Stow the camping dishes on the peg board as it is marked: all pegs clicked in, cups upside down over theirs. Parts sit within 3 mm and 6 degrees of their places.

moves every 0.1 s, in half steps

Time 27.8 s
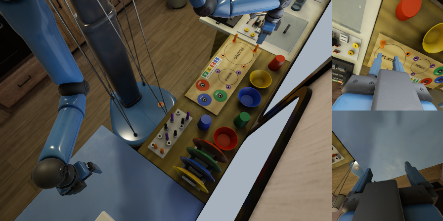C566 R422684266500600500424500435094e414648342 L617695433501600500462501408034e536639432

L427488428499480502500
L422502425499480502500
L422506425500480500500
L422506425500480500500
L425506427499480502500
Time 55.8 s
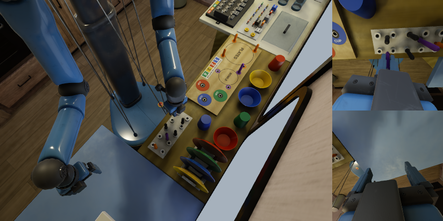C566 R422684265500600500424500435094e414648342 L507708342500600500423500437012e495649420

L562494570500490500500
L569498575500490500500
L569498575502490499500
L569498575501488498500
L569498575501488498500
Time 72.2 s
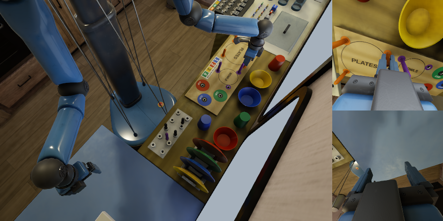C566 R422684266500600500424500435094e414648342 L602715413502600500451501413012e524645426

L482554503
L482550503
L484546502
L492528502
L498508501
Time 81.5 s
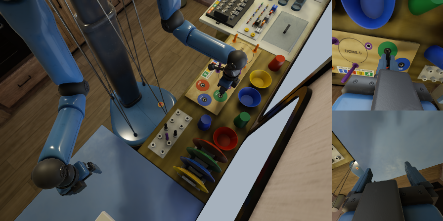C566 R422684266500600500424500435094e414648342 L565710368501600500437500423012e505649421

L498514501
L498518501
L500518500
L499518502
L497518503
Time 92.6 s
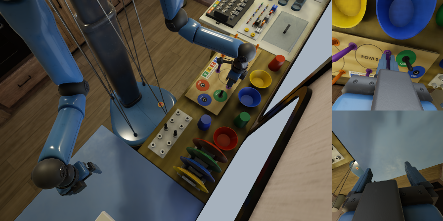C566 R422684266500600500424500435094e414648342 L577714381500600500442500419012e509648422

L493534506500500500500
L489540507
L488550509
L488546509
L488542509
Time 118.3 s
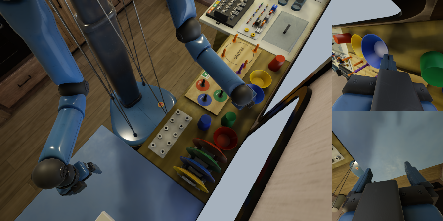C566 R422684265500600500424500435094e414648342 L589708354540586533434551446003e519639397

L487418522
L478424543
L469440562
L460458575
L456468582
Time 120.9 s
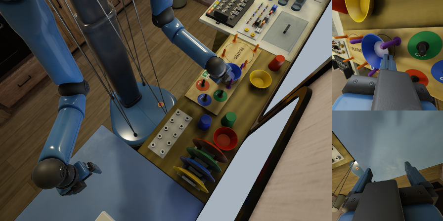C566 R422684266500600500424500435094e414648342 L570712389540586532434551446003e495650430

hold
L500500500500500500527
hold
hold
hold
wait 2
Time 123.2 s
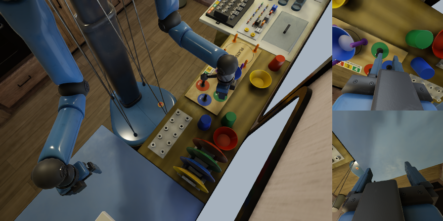C566 R422684266500600500424500435094e414648342 L562705359515599498463504407030e502649421

L491508444472476512500
L492506446472476510500
L492504446472476510500
L492504446472476510500
L494504446472476510500
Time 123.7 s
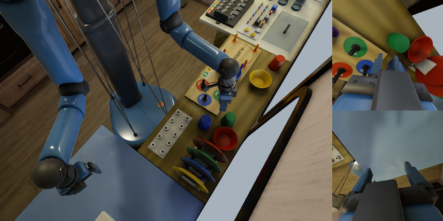C566 R422684266500600500424500435094e414648342 L561706345509597477484478404030e503649420

L494504446472476512500
L494504446472476512500
L494504448473478509500
L493502452475480509500
L496500462479482508500
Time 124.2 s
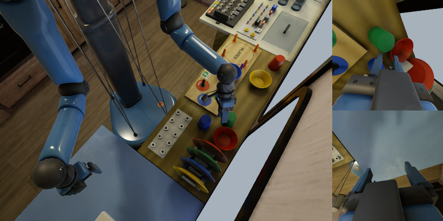C566 R422684266500600500424500435094e414648342 L559708329508588453510453413030e504649419

L497500474485488504500
L498500486492494502500
hold
hold
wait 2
L499518490
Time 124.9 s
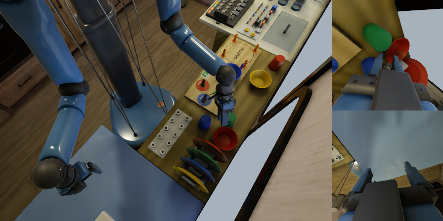C566 R422684266500600500424500435094e414648342 L559708327508586449514448416030e504649418

L501534481
L503534479
L502528483
L502516491
hold
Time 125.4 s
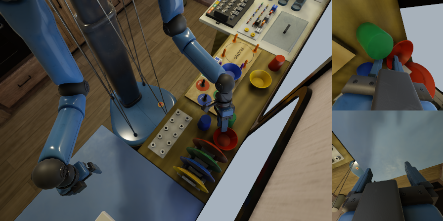C566 R422684265500600500424500435094e414648342 L559716322508586449514449415030e507647414

hold
hold
hold
L500500500500500500470
hold
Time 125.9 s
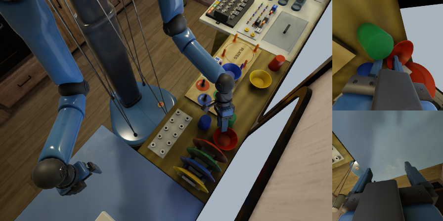C566 R422684266500600500424500435094e414648342 L559716322508586449514448416030e507647414

hold
hold
hold
hold
hold
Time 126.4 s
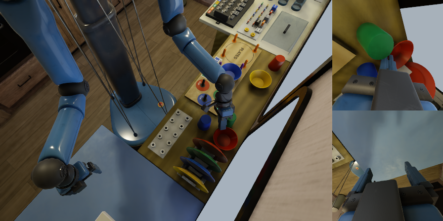C566 R422684266500600500424500435094e414648342 L559716322508586449514448416003e507647414

hold
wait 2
L500480500
L500456500
L500432500
L500418508
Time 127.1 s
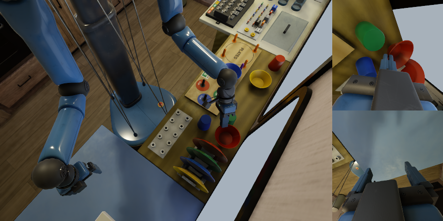C566 R422684266500600500424500435094e414648342 L559705322508586449514448415003e506648415

L506418531500502500500
L513430559
L519454580500504500500
L523474593
L524484597500504500500
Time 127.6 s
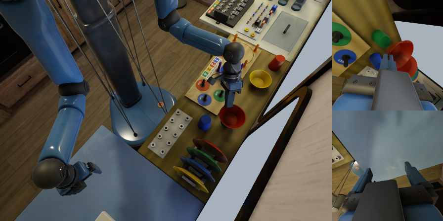C566 R422684266500600500424500435094e414648342 L563690342507586449512448415003e501650424

L522488598500504500500
L522488598500504500500
L522490600500504500500
L522490600500504500500
L524490599502504499500
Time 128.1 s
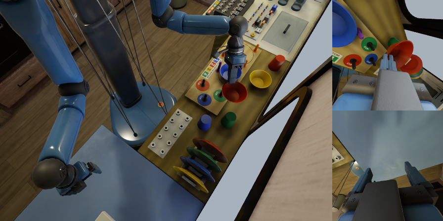C566 R422684266500600500424500435094e414648342 L569687366505585448509448415003e495650431

L524490599502504499500
L522488598500504500500
L522488598500504500500
L524492599500504500500
L524504597500504500500
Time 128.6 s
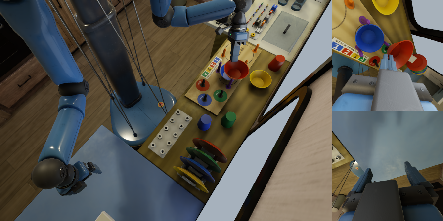C566 R422684266500600500424500435094e414648342 L575684396503585448505448415003e495650431

L522522591502504499500
L518550568
L511570543
L503566520
L500550506500502500500
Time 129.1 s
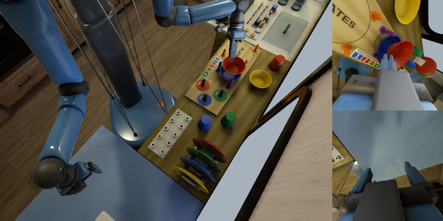C566 R422684266500600500424500435094e414648342 L578698409502586448503448415003e498650432

L501526502
hold
hold
hold
hold
L498520501
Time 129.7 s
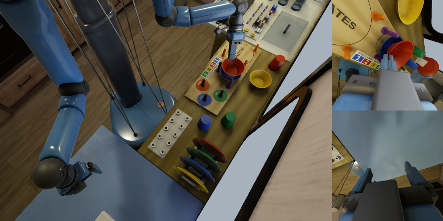C566 R422684266500600500424500435094e414648342 L579701409502586448503448414003e498650432

L498540501
L500540500
L500530500502498499500
L500516500
L500504500500500500500
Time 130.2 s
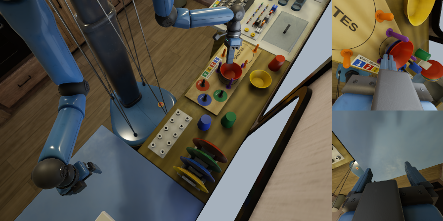C566 R422684266500600500424500435094e414648342 L578709409502586448503448414003e498650432

hold
hold
L500500500500500500527
hold
hold
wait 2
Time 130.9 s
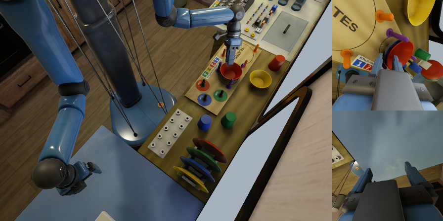C566 R422684266500600500424500435094e414648342 L579709409502586448503448414030e498650432

hold
L500490506
L500474515
L514464515
L538462504
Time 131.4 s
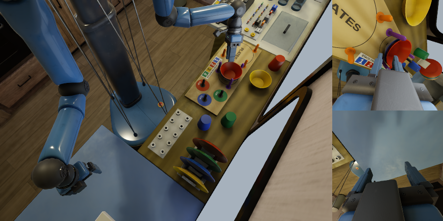C566 R422684266500600500424500435094e414648342 L580704411502586448503448414030e499650432

L564470493
L584488482
L596498479
L598500478
L592504480
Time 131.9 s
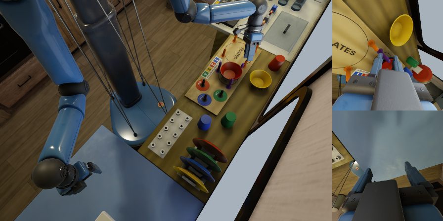C566 R422684266500600500424500435094e414648342 L602701407501586448503448414030e522646433

L582514482
L561526488
L532534496
L510530499
hold
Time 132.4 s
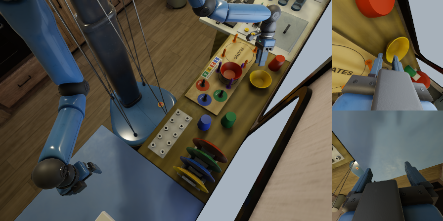C566 R422684266500600500424500435094e414648342 L616708404501586448503448414030e537639432

hold
L498500501
hold
hold
hold
L497516490
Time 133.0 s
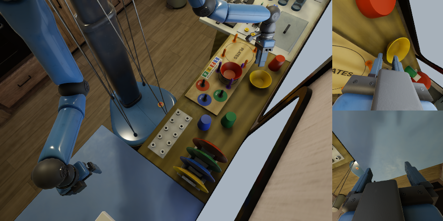C566 R422684266500600500424500435094e414648342 L616708404502586448503448414030e537639432

L495532483
L497534480
L500528484
L499516490
hold
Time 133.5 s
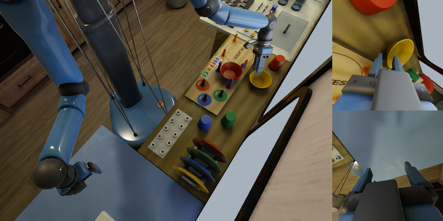C566 R422684266500600500424500435094e414648342 L616716400502586448503448414030e539638431

hold
hold
L501500502500500500470
hold
hold
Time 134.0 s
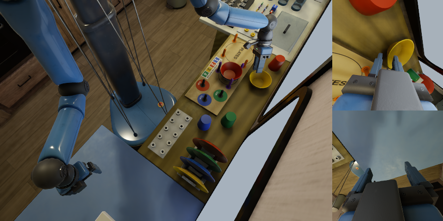C566 R422684266500600500424500435094e414648342 L616716400502586448503448414030e539638431

hold
hold
hold
hold
hold
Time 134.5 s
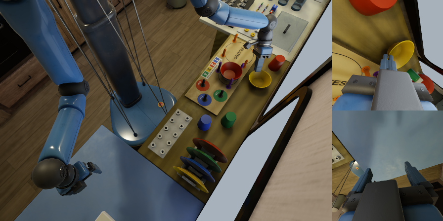C566 R422684266500600500424500435094e414648342 L616716400502586448503448414003e539638431

hold
hold
L500478500
L498452501
L484428502
L469414506
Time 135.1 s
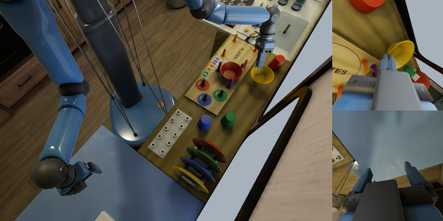C566 R422684266500600500424500435094e414648342 L614704400502586449503449414003e535640431

L443420513
L422432519
L411440522
L407444523
L405460523
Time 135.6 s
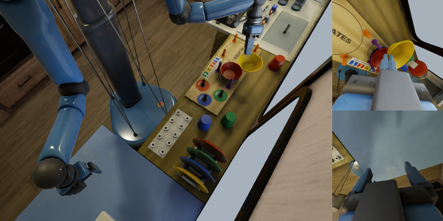C566 R422684266500600500424500435094e414648342 L594687405503586449503449414003e513648432

L407484525
L432530518
L463572508
L486576502
L497556503
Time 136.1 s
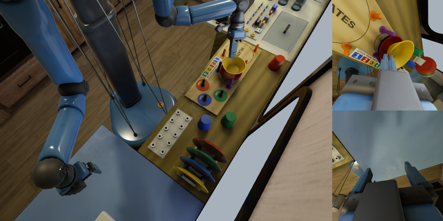C566 R422684266500600500424500435094e414648342 L579698409502586448503448414003e498650432

L501528502
L500508500
hold
L498498501
hold
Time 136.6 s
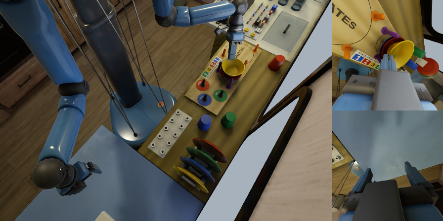C566 R422684266500600500424500435094e414648342 L579700409502586449503449414003e498650432

hold
hold
L500512500
L500526500
L501526502
L501520502
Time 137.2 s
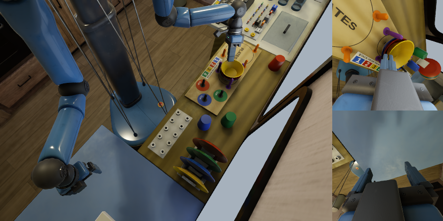C566 R422684266500600500424500435094e414648342 L579705409502586448503448414003e498650432

L500512500
hold
hold
L500500500502500499540
L500500500502500499540
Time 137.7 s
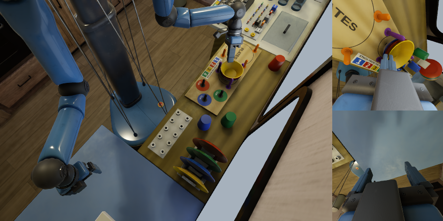C566 R422684266500600500424500435094e414648342 L579706409502586449503449414003e498650432

L500500500500500500540
L500500500500500500540
L500500500500500500540
L500500500500500500540
L500500500500500500540
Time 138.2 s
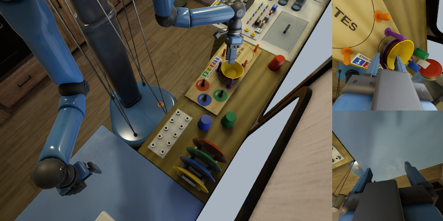C566 R422684266500600500424500435094e414648342 L579706409502586449503448414044e498650432

L500500500500500500539
hold
hold
hold
hold
L500488506
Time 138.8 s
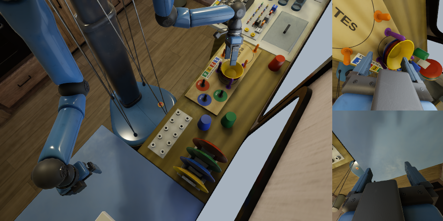C566 R422684266500600500424500435094e414648342 L579706409502586449503448414082e498650432

L500470515
L498454509501500498500
L496440486505502497500
L495448456510502497500
L491474426514502496500
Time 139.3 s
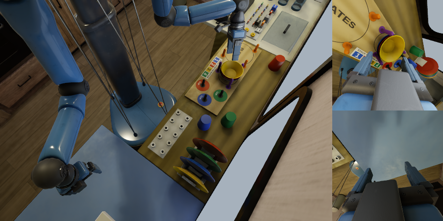C566 R422684266500600500424500435094e414648342 L578695408503587451502451413082e497650431

L490496407517502493500
L490504401518502491500
L490506401518502491500
L491506403517504493500
L491506403517504493500
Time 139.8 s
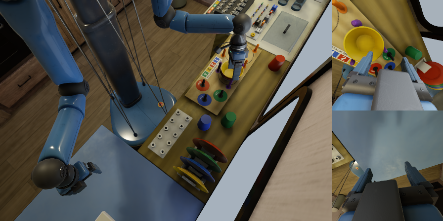C566 R422684266500600500424500435094e414648342 L575695380508594468497469405082e497650430

L490506401518502491500
L490504401518502491500
L489504404517502493500
L489504404517504493500
L491504403517504493500
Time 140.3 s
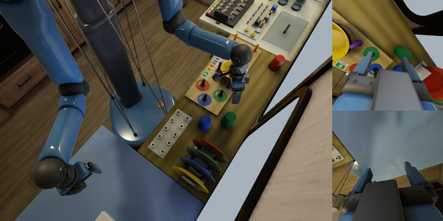C566 R422684266500600500424500435094e414648342 L572696353515598486492487401082e507648417

L490510407517502493500
L491520413517502493500
L493528436511502495500
L495536466
L497530490502500499500
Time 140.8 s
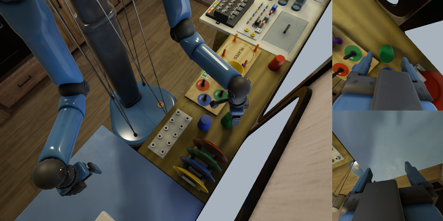C566 R422684265500600500424500435094e414648342 L570703333520598498491500400082e514642401

L500514500
hold
hold
hold
hold
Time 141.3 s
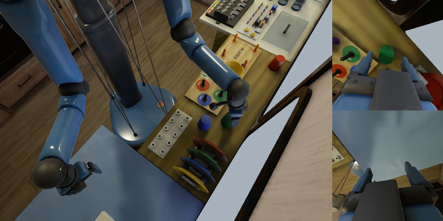C566 R422684266500600500424500435094e414648342 L570705333520598498491500400082e514642400

L492512502498502501500
L487526506
L491536506
L501540502
L506536498
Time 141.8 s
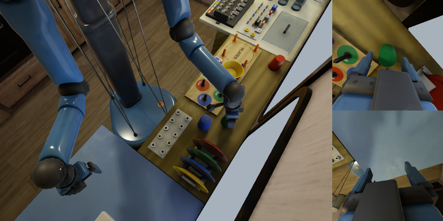C566 R422684266500600500424500435094e414648342 L569712334520598498490500401082e514643401

L506526498
L502514499
hold
hold
hold
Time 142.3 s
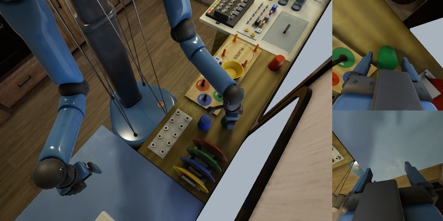C566 R422684265500600500424500435094e414648342 L570716333520598498490499401082e515642400

hold
L500500500500500500466
hold
hold
L501498502
hold
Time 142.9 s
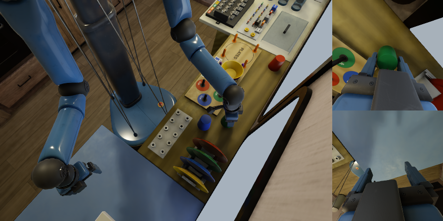C566 R422684266500600500424500435094e414648342 L570716333520598497490499401054e514642400

hold
hold
L500500500500500500493
L500500500500500500504
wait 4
L500482500
L499462502
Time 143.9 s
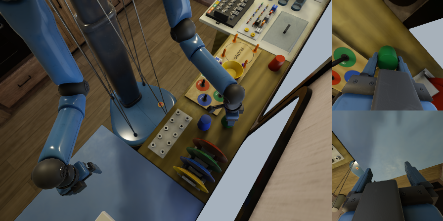C566 R422684266500600500424500435094e414648342 L570713333520598497490499401054e514642400

L497448519
L495444543
L492448564
L490456581
L488460588
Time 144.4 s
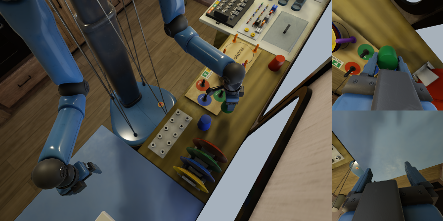C566 R422684266500600500424500435094e414648342 L568699349520598497490499401054e508647412

L490462586
L490464581
L491472575502498499500
L493494553
L496514530
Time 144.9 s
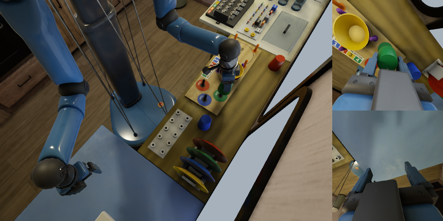C566 R422684266500600500424500435094e414648342 L565693367520598497490499400054e499650425

L499514513
hold
hold
hold
hold
L498522501
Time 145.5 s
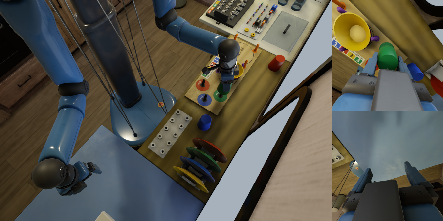C566 R422684266500600500424500435094e414648342 L565695368520598498491500400054e498650426

L498546501
L500560500
L500562500500500500500
L500550500
L500532500
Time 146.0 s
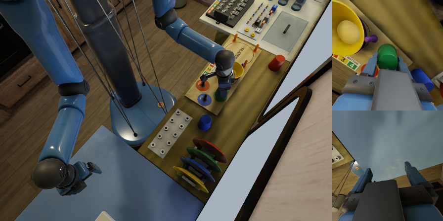C566 R422684266500600500424500435094e414648342 L565709368520598498491500400054e498650427

L500514500
hold
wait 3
L500500500500500500528
hold
hold
